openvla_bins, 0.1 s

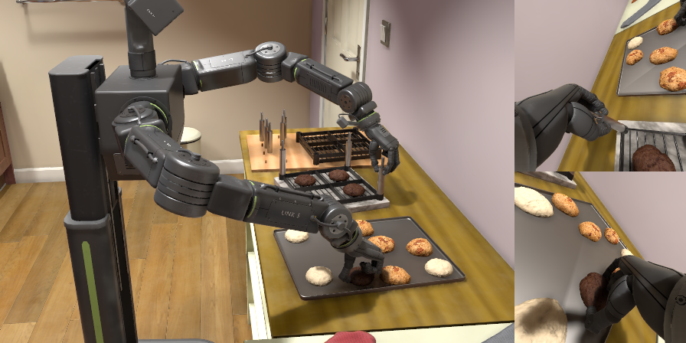R 220 224 1204, 2 92 39, 89 -19 41, 36, tips 13 6 95, 12 72 95, 5 37 62, -8 33 55, -18 33 50. L 327 -5 1487, 1 92 40, -80 -23 55, 12, tips 12 -26 104, 20 -50 105, 5 -51 105, -8 -36 47, -18 -35 43. Camera 1551, -1 -92 -39

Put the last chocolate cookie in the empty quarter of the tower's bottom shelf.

128 128 128 128 128 128 100 128 128 129 128 128 129 128 128 128 128 128 128 128 128 128 128 124 127 128 128 128 46 128 129 128 128 126 128 128 127 128 128 128 128 128 128 128
